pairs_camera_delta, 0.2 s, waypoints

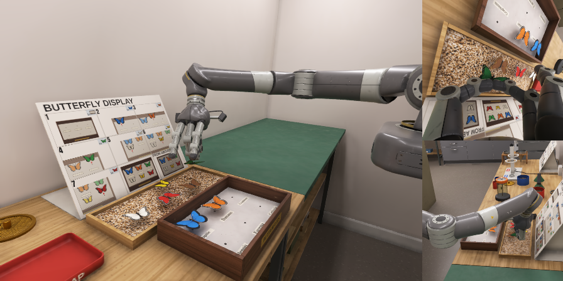R -59 57 781, -5 96 -26, -19 -26 -95, 0, tips 0 -10 157, 30 95 176, 0 7 160, -30 95 176. Base. Camera 1156, 5 -96 -26

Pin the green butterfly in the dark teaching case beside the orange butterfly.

position x=+10 y=-5 z=-8 rotation rx=+4.4 ry=-12.5 rz=+8.7 thumb thumb_x=+0 thumb_y=+7 thumb_z=-4 index index_x=+0 index_y=+0 index_z=+0 middle middle_x=+0 middle_y=-10 middle_z=-6 ring ring_x=+0 ring_y=+0 ring_z=+0 | base forward=+0 left=+0 turn_left=+0.0
